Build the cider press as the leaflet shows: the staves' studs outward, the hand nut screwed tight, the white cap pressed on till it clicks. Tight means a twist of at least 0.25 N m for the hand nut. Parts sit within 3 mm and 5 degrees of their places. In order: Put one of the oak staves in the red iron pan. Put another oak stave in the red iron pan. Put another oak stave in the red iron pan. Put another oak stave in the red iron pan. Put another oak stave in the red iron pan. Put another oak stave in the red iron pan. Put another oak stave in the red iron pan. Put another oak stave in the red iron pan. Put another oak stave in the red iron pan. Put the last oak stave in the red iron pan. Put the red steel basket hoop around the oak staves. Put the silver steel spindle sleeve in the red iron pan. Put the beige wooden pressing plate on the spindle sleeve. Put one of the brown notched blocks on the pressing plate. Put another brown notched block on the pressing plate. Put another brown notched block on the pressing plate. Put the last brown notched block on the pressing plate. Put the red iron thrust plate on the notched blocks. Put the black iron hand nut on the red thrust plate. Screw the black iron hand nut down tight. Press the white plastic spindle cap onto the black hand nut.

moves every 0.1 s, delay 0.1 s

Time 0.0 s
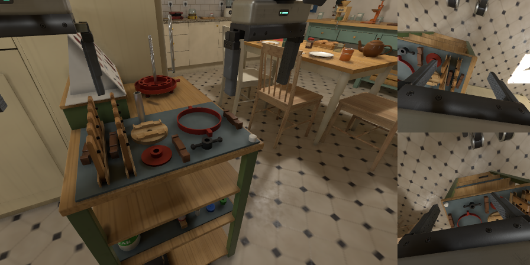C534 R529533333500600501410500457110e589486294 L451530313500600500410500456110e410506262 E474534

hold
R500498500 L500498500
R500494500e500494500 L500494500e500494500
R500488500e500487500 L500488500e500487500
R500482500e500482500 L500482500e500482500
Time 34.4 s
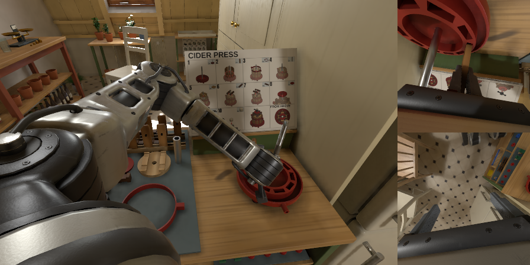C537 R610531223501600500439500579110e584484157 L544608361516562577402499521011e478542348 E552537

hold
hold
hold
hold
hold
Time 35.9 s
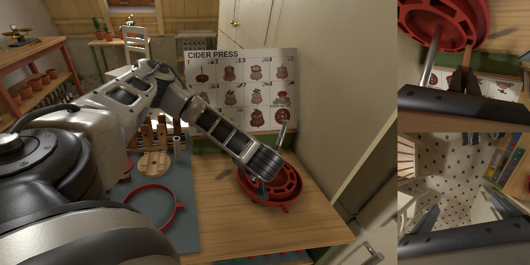C537 R610531223500600500439500579110e584484156 L544606360516563576402500521011e476541348 E552537

L500504501
L501504500
L500504500
L500505500
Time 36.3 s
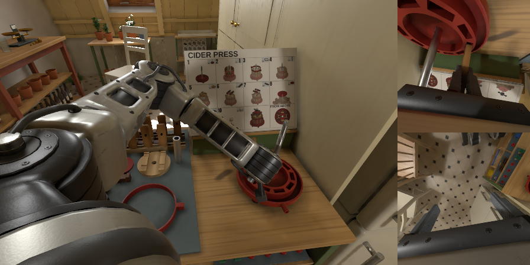C537 R610531223500600500439500579110e584484156 L544607360516563576402500521011e477542348 E552537

L500507500
L500501501500500500500
hold
L500501501498500500500
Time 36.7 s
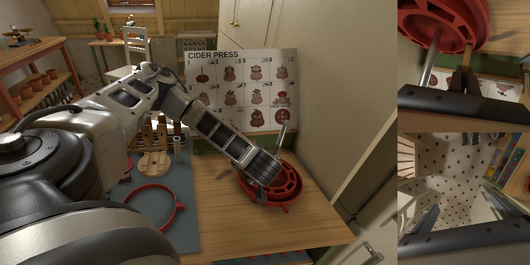C537 R610531223501600500439500579110e584484156 L544608360517562577402500521011e477542348 E552537

hold
hold
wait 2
L499501499499501501500
L498501498
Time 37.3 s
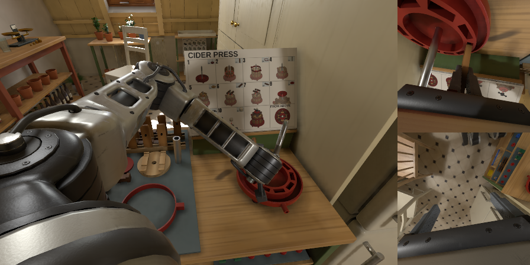C537 R610531223500600500439500579110e584484156 L544607361517563576402500521011e477542348 E552537

L498501498499500501500
L499503499
L500504500
L500504501
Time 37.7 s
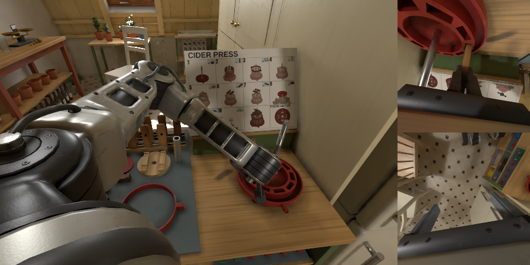C537 R610531223500600500439500579110e584484156 L544608360517564575402499522011e476542348 E552537

hold
hold
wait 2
L500501501
L500503501
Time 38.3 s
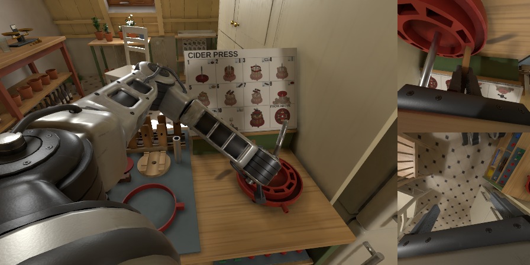C537 R610531223500600500439500579110e584484156 L544609360517564575402499522011e476542348 E552537

L500505501
L500505502
L500505502
L500504502
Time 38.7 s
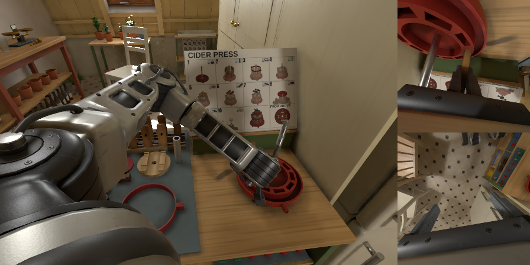C537 R610531223500600500439500579110e584484156 L544611360517564575402499522011e477543348 E552537

L500505502
L500505502
L500503502
hold
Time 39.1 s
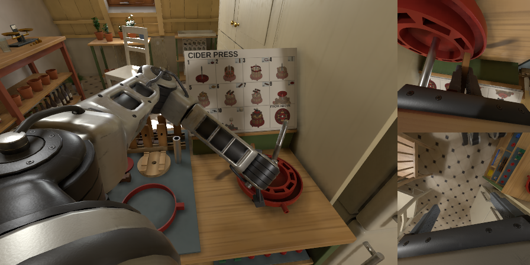C537 R610531223500600500439500579110e584484156 L544613360516564575402499522011e477544348 E552537

L500501502
hold
L500500500500500500500
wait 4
L500500500500500500514
L500500500500500500513
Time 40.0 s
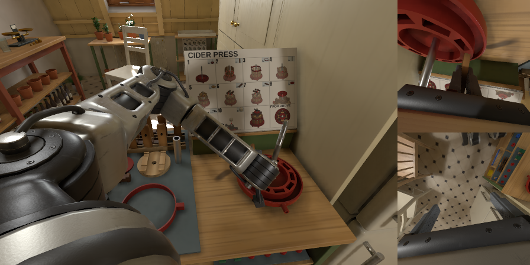C537 R610531223500600500439500579110e584484156 L544613360516564575402500522011e477544347 E552537

hold
hold
hold
hold
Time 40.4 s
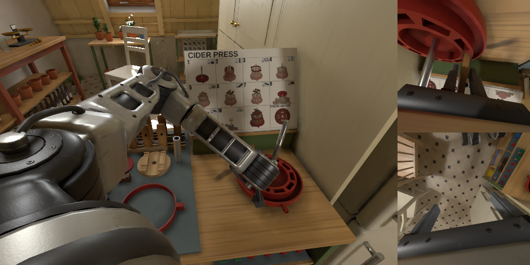C537 R610531223500600500439500579110e584484156 L544613360516564575402500522024e477544347 E552537

hold
R500497500 L500498500
R500491500e500491500 L500491500e500491500
R500484500e500482500 L500483500e501483500
R500481500e501479500 L500481500e501480500
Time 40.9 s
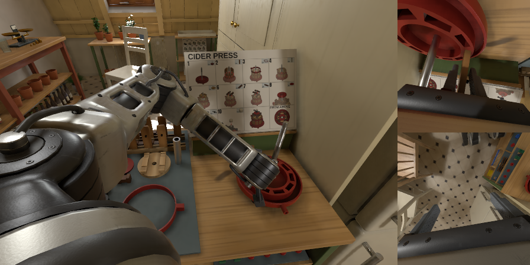C537 R610530223500600500439500579110e584485156 L543612360516564575402500522024e477545347 E552537

R500484500e501483500 L500484500e501483500
R500491500e500490500 L500490500e500490500
hold
L500500500
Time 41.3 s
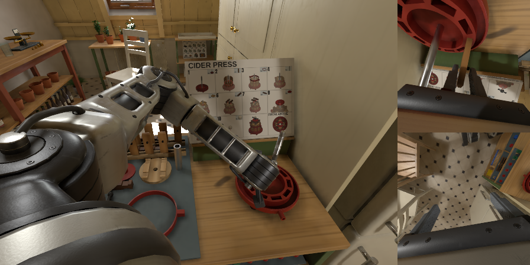C537 R610531223500600500439500579110e584484156 L544613360516564575402500522024e477544347 E552537

hold
hold
L499486500
L496473499500500500510
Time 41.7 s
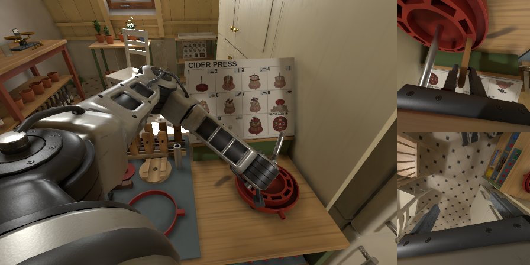C537 R610531223500600500439500579110e584484156 L543612360516565575402499522024e477544347 E552537

L489465500497497501500
L481463501493494501500
L469466503485487502500
L459472505478480502500
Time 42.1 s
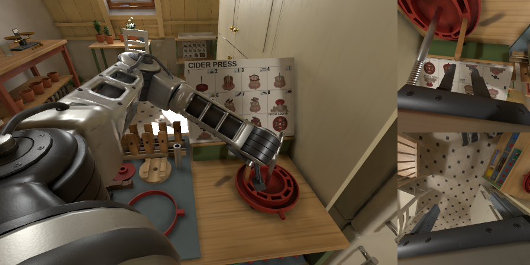C537 R610531223500600500439500579110e584484156 L537597360511571570401500515034e470537348 E552537

L455481508476476500500
L454489513476474498500
L456498517477473496500
L458504520480473494500
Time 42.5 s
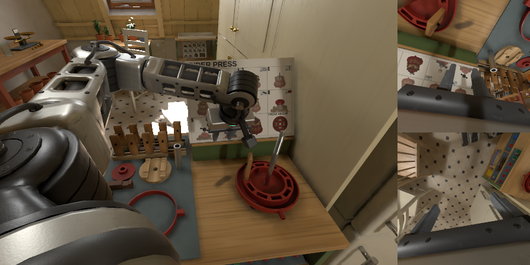C537 R610531223500600500439500579110e584484156 L517589365491591540402500478034e452532347 E552537

L460509522482472493500
L462511524484471492500
L463510526487470490500
L463508527488470489500
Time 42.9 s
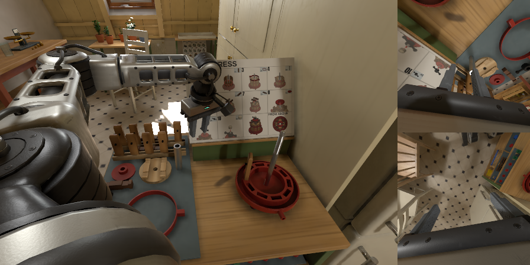C537 R610531223500600500439500579110e584484156 L500593375492599510421500439034e439534342 E552537

L466506528489470487500
L469505529491471486500
L473505532493472484500
L478506535493472482500
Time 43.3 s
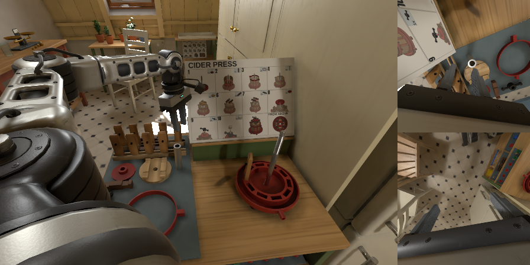C537 R610531223500600500439500579110e584484156 L485596388513599494457500410034e431535338 E552537

L484507539495473481500
L488508542497475480500
L492510541499479481500
L495511536500483483500
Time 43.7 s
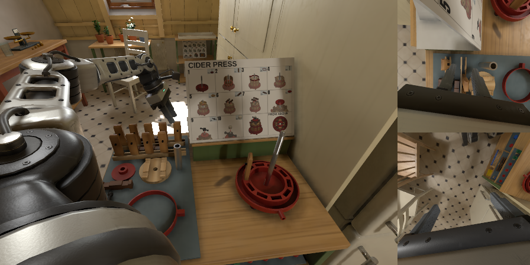C537 R610531223500600500439500579110e584484156 L478599405544590497495499400034e432536339 E552537

L499513526501489488500
L501515516502494494500
L502510508501497498500
hold
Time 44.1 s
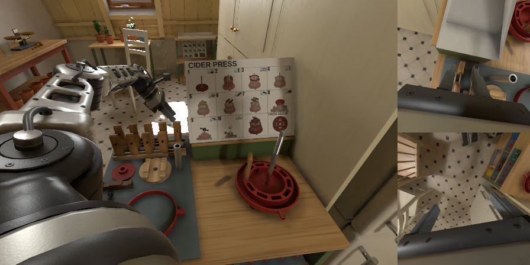C537 R610531223500600500439500579110e584484156 L478605415557582506511500401034e441541343 E552537

L500501500
hold
hold
L503508500
L505516500500500499500
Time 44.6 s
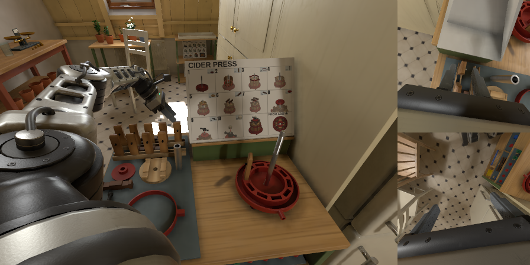C537 R610531223500600500439500579110e584484156 L478605416557582506511500401034e442541343 E552537

L506519500
L505517500
L505513500
L503509501
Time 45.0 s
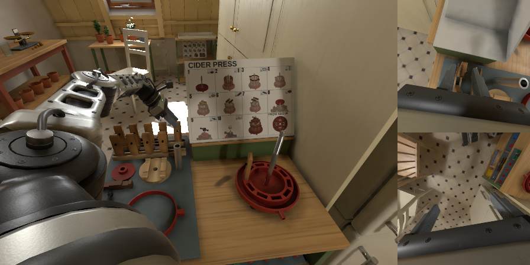C537 R610531223500600500439500579110e584484156 L480613416557582506511500401034e446545344 E552537

L502505501
L500502500500500500466
hold
hold
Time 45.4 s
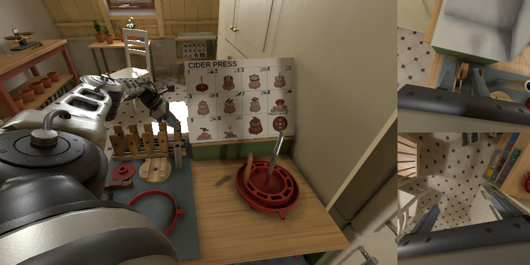C537 R610531223500600500439500579110e584484156 L481615416557582506511500401029e448547344 E552537

hold
L500497500
L500486500
L500473500
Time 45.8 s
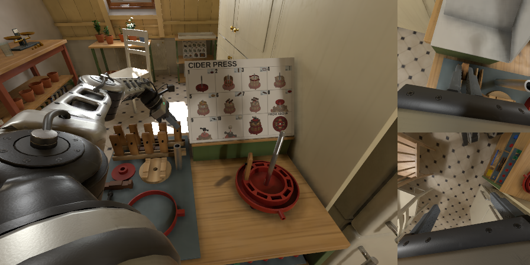C537 R610531223500600500439500579110e584484156 L481615416557582506511500401011e448547344 E552537

L498463498
L497457494
L499455486
L503456477500500501500
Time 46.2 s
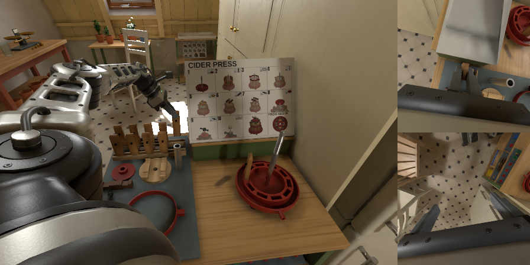C537 R610531223500600500439500579110e584484156 L480600415557582506511500401011e438539342 E552537

L508460469499503505500
L512466464499506509500
L515474460499508514500
L517482456499510517500
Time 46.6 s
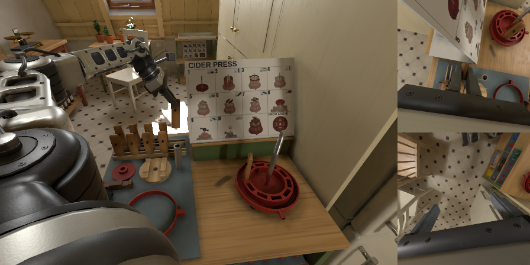C537 R610531223500600500439500579110e584484156 L483582402551586504507501400011e425534334 E552537

L521489455499511517500
L526495456499511515500
L531499457500512511500
L534501459500511507500
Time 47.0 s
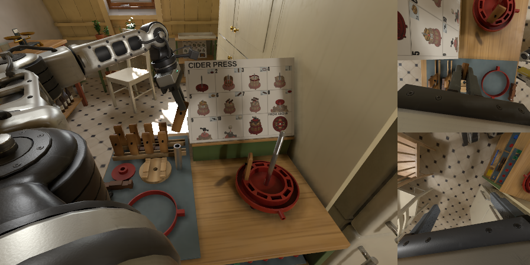C537 R610531223500600500439500579110e584484156 L492576383528596499492501400011e425533334 E552537

L536501462499510503500
L538502463499510500500
L540504464499509497500
L542505466498508494500
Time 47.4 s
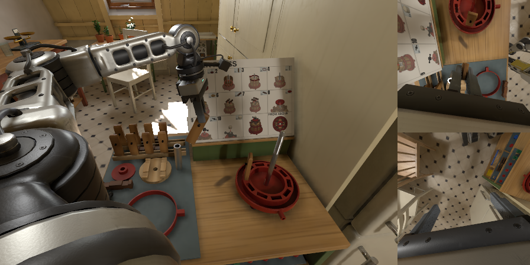C537 R610531223500600500439500579110e584484156 L508577365522597495476500403011e431534338 E552537

Re500500500 L542508467497507493500e518499509
L542511468497507492500e519499509
L543513470497507490500e519502509
L543518473496507489500
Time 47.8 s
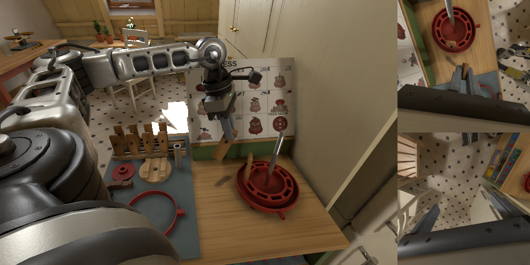C537 R610531223500600500439500579110e584484156 L526580350530595489465500406011e439534342 E552537

L542521478495507489500
L540524484495507489500
L534525492495506489500
L527525499495505490500
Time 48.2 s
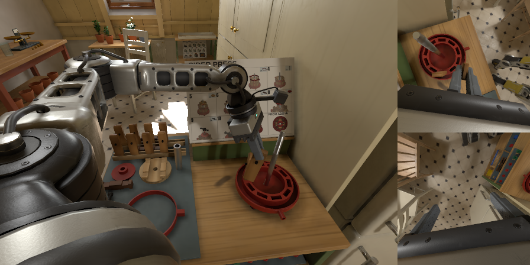C537 R610531223500600500439500579110e584484156 L545589340543588478455500411011e450537346 E552537

L516524501497503494500
L507522501499501497500
L502513501
L500504501
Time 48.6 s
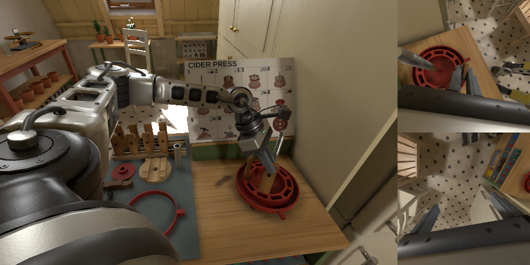C537 R610531223500600500439500579110e584484156 L553600339550582471450500413011e455542347 E552537

hold
L499500501
hold
L499502501
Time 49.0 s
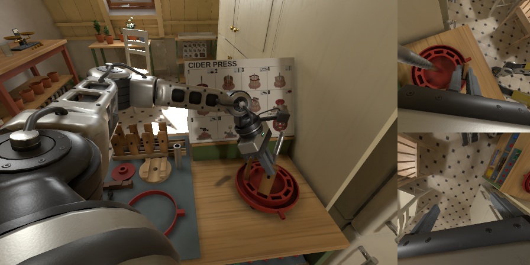C537 R610531223500600500439500579110e584484156 L553601339550582471450500413011e455543347 E552537

L499503501
L499504501
L499504501
L499504500
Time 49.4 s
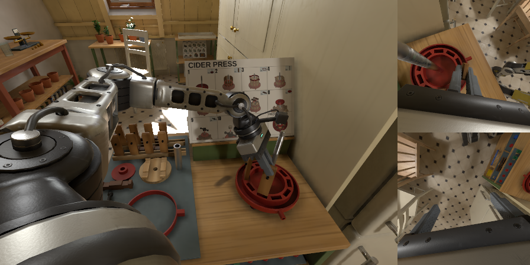C537 R610531223500600500439500579110e584484156 L553602340550582471450500413011e455543347 E552537

L499505500
L500505500
L500505500
L500505500
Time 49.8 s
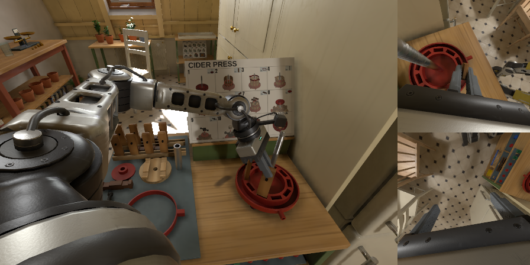C537 R610531223500600500439500579110e584484156 L553604340550582471450500413011e455544347 E552537

L500505500
L500505500
L500505500
L500505500
